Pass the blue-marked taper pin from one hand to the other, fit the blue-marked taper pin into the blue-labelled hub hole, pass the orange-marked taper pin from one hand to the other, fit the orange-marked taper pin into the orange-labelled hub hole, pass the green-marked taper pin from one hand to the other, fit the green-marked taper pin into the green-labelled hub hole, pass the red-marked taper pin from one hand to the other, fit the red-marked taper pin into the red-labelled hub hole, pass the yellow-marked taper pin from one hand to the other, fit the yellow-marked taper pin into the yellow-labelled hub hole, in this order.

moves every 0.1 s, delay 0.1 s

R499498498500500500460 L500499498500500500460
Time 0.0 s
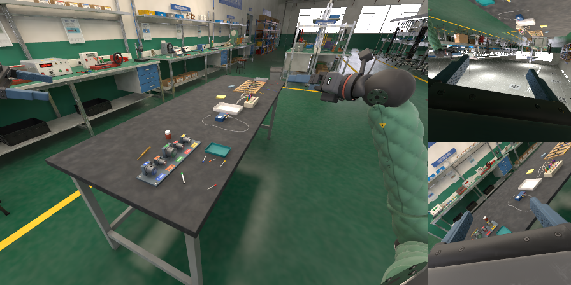C532 R569534398449514585584532544110e648634313 L381534380580530552451483585110e323600257

R496502499499501500460 L502500499501500501460
R491507500498502499460 L506503499502500501460
R482516503495503497460 L514510499503500503460
R472524505492505496460 L522516500504500505460
R465531507490507495461 L528520500505500507461
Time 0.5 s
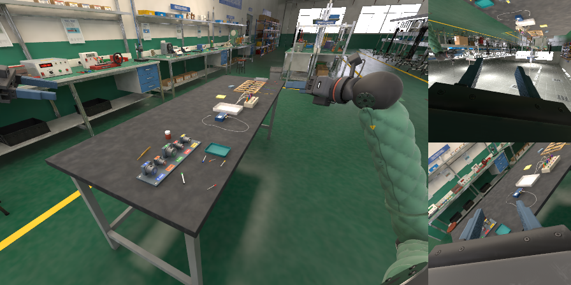C532 R563540400453520586586533540053e649633313 L385537380579531553451479585052e323601257

R461536507489507494500 L531522501507500508500
R461536507489507494500 L530522500507500507500
R461536507489508494500 L531523500506500507500
R461536506489508494500 L531523500506500508500
R463534506489507494500 L530521500506500507500
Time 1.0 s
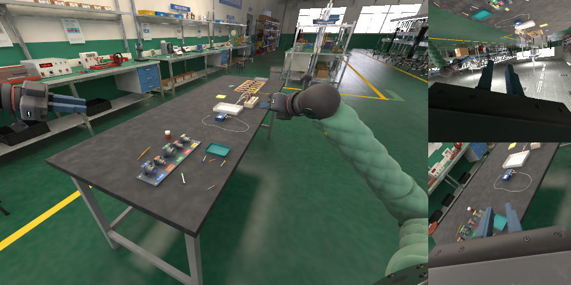C532 R543559404468541586593529521023e652618323 L402549381574536557455463581023e325607257

R463533506489507495500 L530520500506500507500
R461535506488507495500 L531522501507500507500
R459536506488507494500e451510542 L531522501507500507500
R458536506488507494500e460495540 L532523500506500508500
R460534505489507494500e469481537 L531521500506500508500
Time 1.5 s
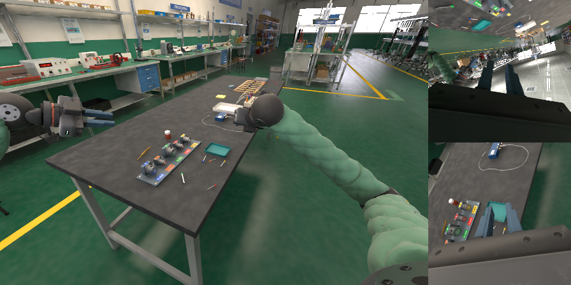C532 R523579408485560578597522502023e636616344 L418561382569538561461448576023e329612259

R461535504489507494500e469478536 L532522500507500508500
R462535505488507495500e467479534 L531522500507500507500
R461535505488507495500e464479533 L531522500506500507500
R461535505488507494500e462478532 L531521501506500507500
R461536505489507494500e459476531 L533522500507500508500
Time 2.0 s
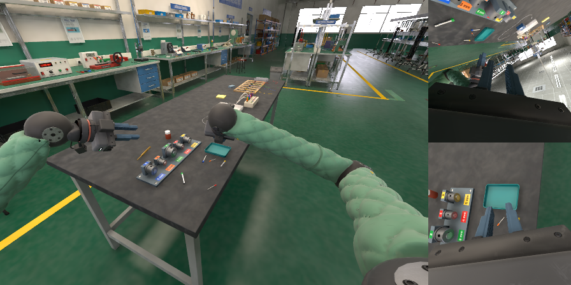C532 R503598412502576565598511485023e619605362 L435574383564540566469435569023e334618263

R466533504490507495500e465477526 L532522500507500508500
R475529502492505497500e475481518 L529520500506500507500
R484523500494504498500e483483513 L526517500505500506500
R494515499496502499500e493488507 L519512500504500504500
R498507499e497493503 L511506499502500503500
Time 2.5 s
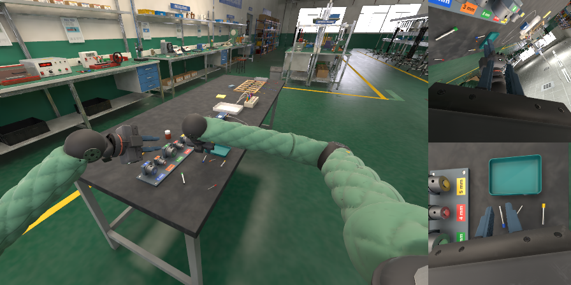C532 R490614414514584553597500474023e605593374 L451585384559540570478424562023e341624268

hold
hold
R500499499
hold
hold
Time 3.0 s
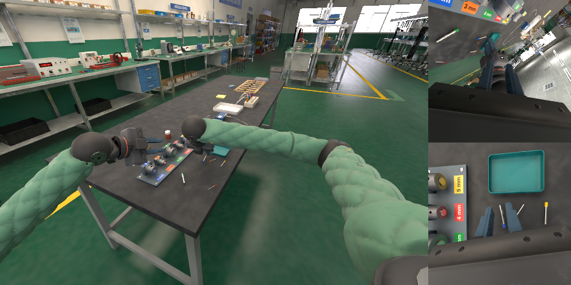C532 R490616414514584552597500474023e605591374 L453586384558541570480423561023e342626269

hold
R499496498 L499497498
hold
hold
L500498498
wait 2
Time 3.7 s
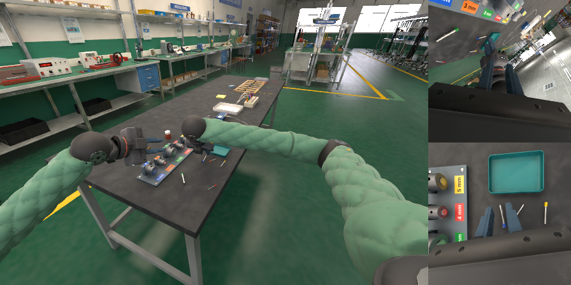C532 R489616414514584552597500474023e605591374 L452586383558541570480424561023e342625269

R500499499e497497502
R500501499e499494502
R500504501e500493502
R501507502e500495501
R501509503e499497501
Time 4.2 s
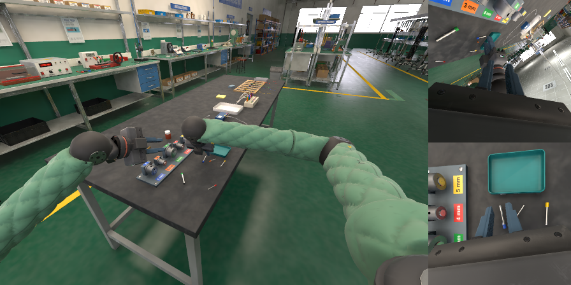C532 R490617415514584552597500474023e606588375 L452586383558541570480423561023e342625269

R501509502500499500500e498501500 L500499499
R500507501e499506499
R500504501e498504500
Re496502501
hold
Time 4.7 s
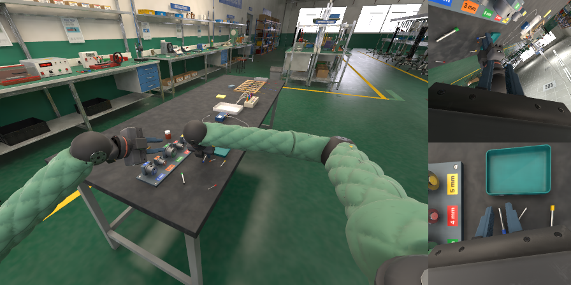C532 R490621416514584552597500475023e607588374 L453586383558541570480423561023e342625269

hold
hold
R500499499500500500477
hold
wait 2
R500497499
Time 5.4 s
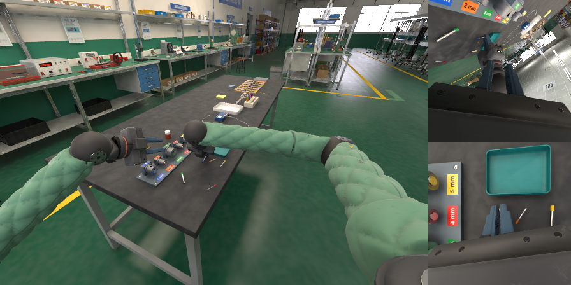C532 R490622416514584552597500475005e607588374 L453586383558541570480423561023e342625269

R500493499499499501500 L501499500
R498487498496498503500 L504500502
R494481496493497505500 L507502504
R488479494490495507500 L509503505
R482481492487494508500 L509503507
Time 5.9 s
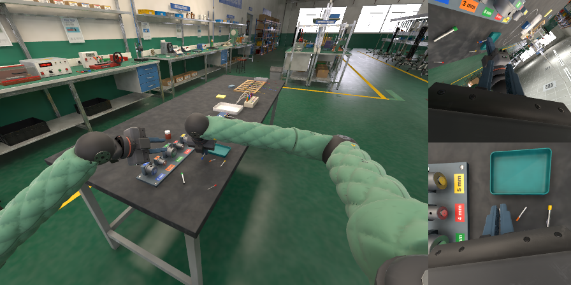C532 R488616415507588546597503478005e608586374 L455587385558541570480424561023e344626270

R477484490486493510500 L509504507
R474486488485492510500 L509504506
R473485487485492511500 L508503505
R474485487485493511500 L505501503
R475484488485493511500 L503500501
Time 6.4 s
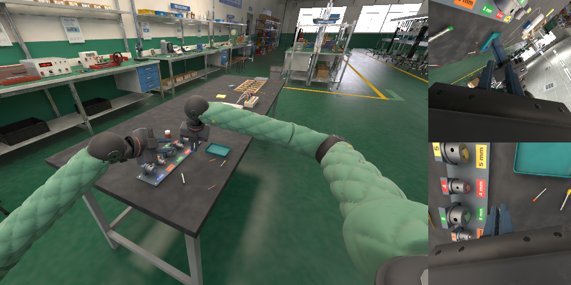C532 R476609410486597521598517488005e603587376 L459589389558541570480424561023e348628274

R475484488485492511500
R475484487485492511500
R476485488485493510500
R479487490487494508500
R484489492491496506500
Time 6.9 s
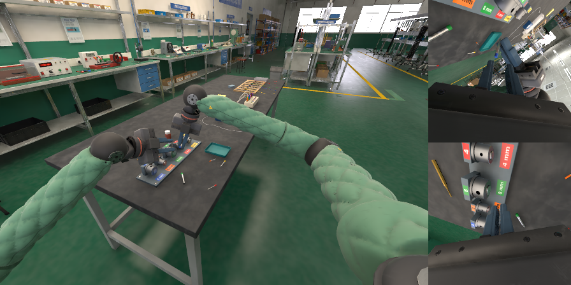C532 R463601404467594491594532495005e596591377 L460590389558541570480423561023e349629275

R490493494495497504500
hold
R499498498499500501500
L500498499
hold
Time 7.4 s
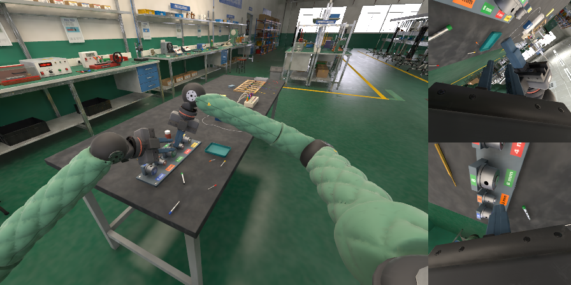C532 R460599403463591483593537495000e593593378 L460589389558541570480423561023e349629275

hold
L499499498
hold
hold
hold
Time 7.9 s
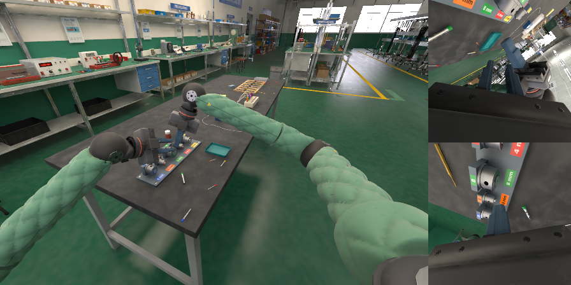C532 R460599403463591483593537495000e593593378 L460589389558541570480423561023e349629275

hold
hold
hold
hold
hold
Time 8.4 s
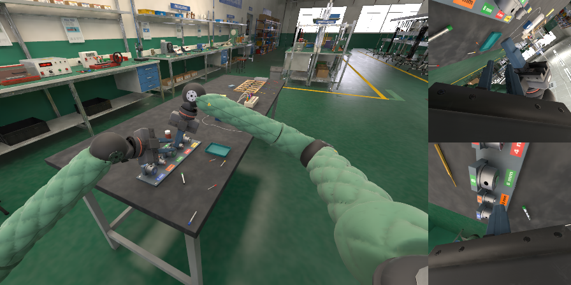C532 R460600403463591483593537495000e593593378 L460590389558541570480423561023e349629275

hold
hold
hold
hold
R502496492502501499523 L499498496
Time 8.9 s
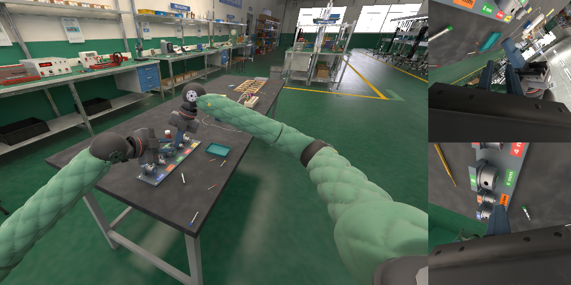C532 R460600403463591484593537495000e593593378 L460590389558541570480423561023e349629275

R505495483504503497500 L497497492500501499500
R510493469507505494500 L495496486
R514492459509507492500 L493496481499502498500
R518493451512509490500 L492497478499502498500
R519497449512509489500 L491497478499502498500
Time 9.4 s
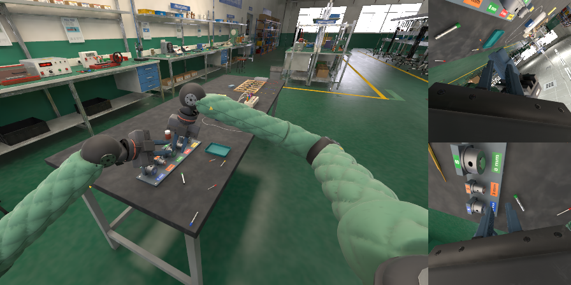C532 R465597389470595497595529491023e597590377 L457589383560540569479425562023e346629271

R519499447512509489500 L491496477499503497500
R518499448512509489500e497472507 L491496478499503497500
R519499447512509489500e496453510 L492497477499502497500
R520498447512509489500e489447511 L492496477499502498500
R519503448511510489500e481448512 L492496477499503498500
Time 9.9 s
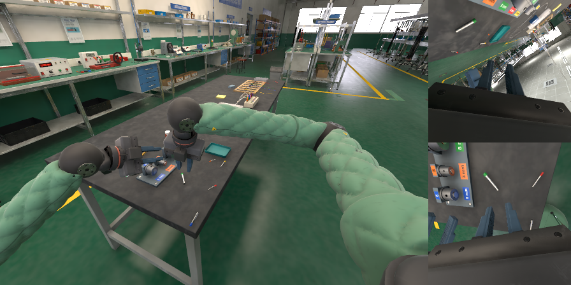C532 R475597362491597523597514479023e598576380 L453588372565539566478427564023e340629261

R517508452511510489500e472445513 L492496479499503498500
R515520458511509489500e463449511 L493497483499502498500
R513529465511509490500e455453509 L495496487
R510533474509508491500e456461508 L498498493500501499500
R506530483506506493500e459470504 L500499497
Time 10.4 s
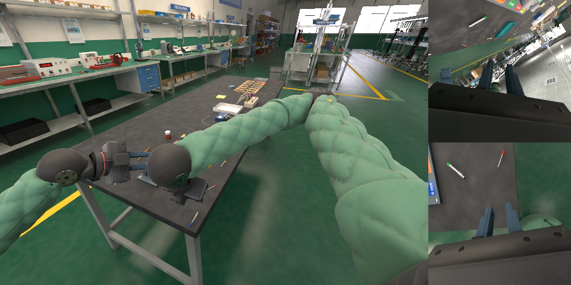C532 R484608341513589543593503464023e582549386 L450586363568538563478428566023e335627253

R504521491504503496500e472479501
R503512496502501498500e486488500
R502504498e497496500
hold
hold
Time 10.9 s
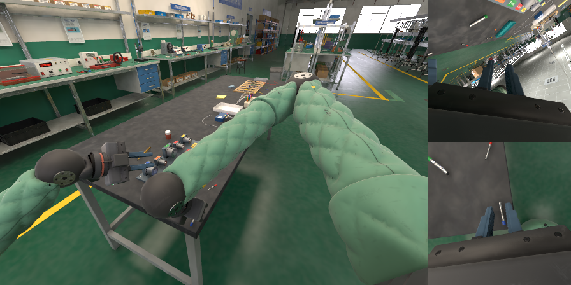C532 R485616338520586547592500461023e569538387 L450586363568537563478428566023e335628252

hold
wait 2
L503499500
R502500500
hold
hold
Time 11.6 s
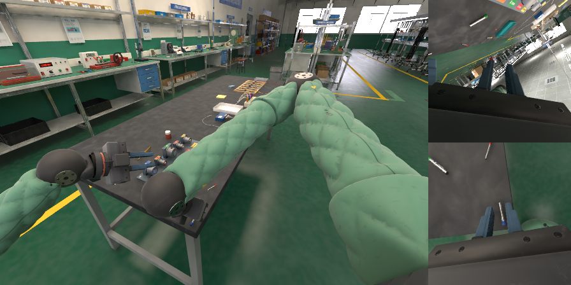C532 R485616338520586547592500461023e569538387 L450586363569537563479428566023e335628252

hold
R501501500e501497499
R502504501e500491498
R503509503e498488497
R503511504e500496498 L502498499
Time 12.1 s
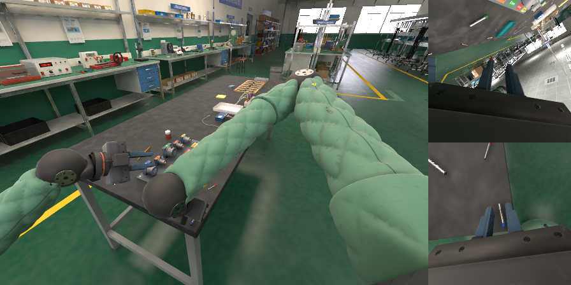C532 R486618338520586547592500461023e569536387 L450586363569537563479428566023e335628252

R502510503e502503500
R502507502
hold
hold
R501500499
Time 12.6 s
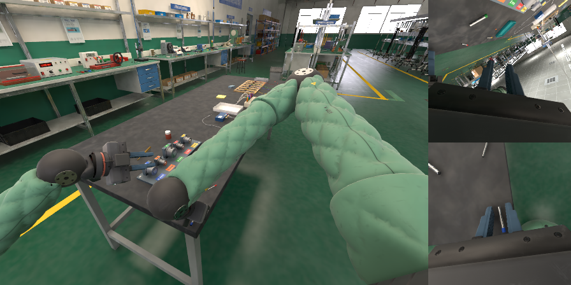C532 R486622340520586547592500461023e569535387 L450586363569537563479428566023e335628252

hold
R501500499500500500477
hold
hold
hold
R501499500
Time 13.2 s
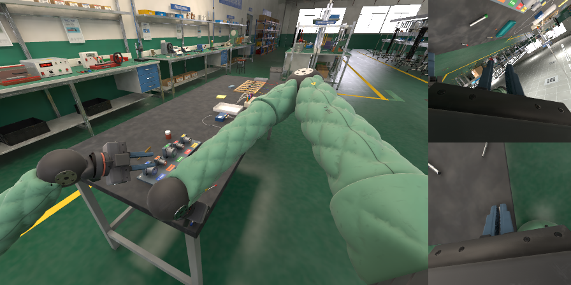C532 R486622340520586547592500461005e569535387 L450586363569537563478428566023e335628252

R501496500 L502499500
R500491500499500501500 L504500501
R499481501496498503500 L507501503
R498471503493497505500 L509502504
R497463507490495507500e544486488 L511502505
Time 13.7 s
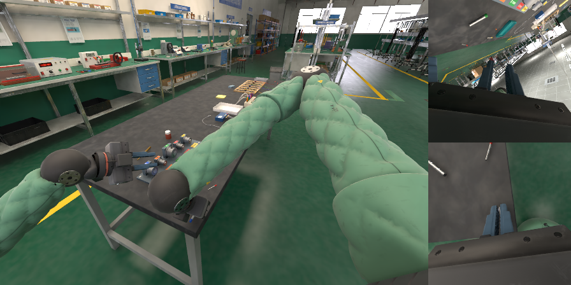C532 R486617340517588544593501462005e573534386 L452587364569537563478428566023e337629253

R494461511489494508500 L511502506
R491463515487494509500 L511503506
R488468519486494510500 L510503506
R484479526486493510500 L508502505
R480489531487493510500e524516495 L506501503e503500506
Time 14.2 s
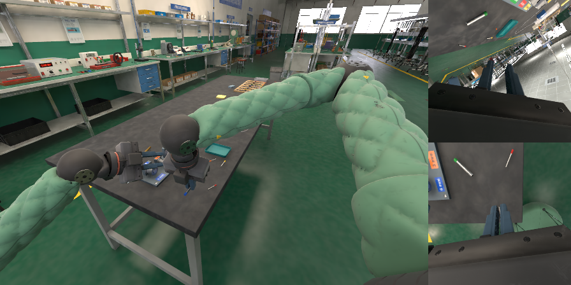C532 R481599348499597523596508471005e596529380 L457589368569537563479428566023e340631258

R476495536487493510500e517520498
R475497537487493510500e510521500
R476500536486493510500e504524502
R476500536487494510500e498525504 L500499499
R477502535487494509500e494525506
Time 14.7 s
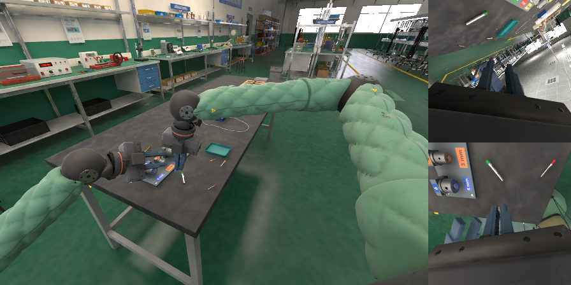C532 R469597368480598497596519481005e605538378 L458590368569537563479428566023e341631260

R480504530489494509500e490523506
R484505523491495507500e491518505
R490503513495498504500
R495501505498499502500
L500497498
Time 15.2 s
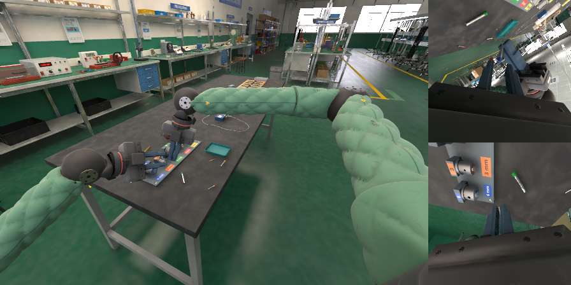C532 R461599380470593479595527484005e602547379 L458590368568537563479428566023e341631259

R500499499
hold
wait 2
L499499499
R499498498
L499499498
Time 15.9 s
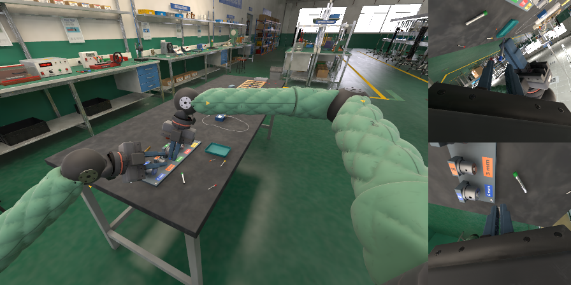C532 R461599380470593479595527485005e602547380 L458590368568537563479428566023e341631259

hold
hold
L500498499
L501499500
L503500502
L506502505
